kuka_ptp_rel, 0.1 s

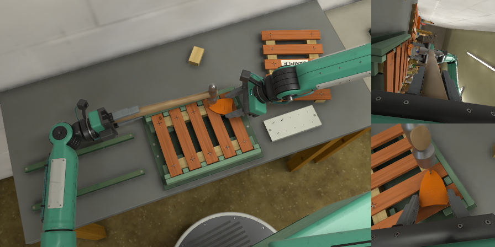R joints 89 56 -125 117 -117 20 10, 513 -182 60, 29 56 -78, 89 -46 1, 54. L joints 31 29 -37 77 134 -74 -1, 589 87 134, -13 -99 7, 3 7 100, 32. Torso joints 720. Base. Camera 198 132 1060, 30 -16 -94, -45 -89 0

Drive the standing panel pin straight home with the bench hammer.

R: PTP_REL {A1 -1.90, A2 0.71, A3 1.79, A4 0.96, A5 -5.21, A6 1.68, A7 5.37}
R: GRIP(44.5)
L: PTP_REL {A1 -0.04, A2 -0.05, A3 -0.03, A4 -0.10, A5 -0.03, A6 -0.03, A7 -0.12}
L: GRIP(0.3)
SET_torso({t1 1.2})
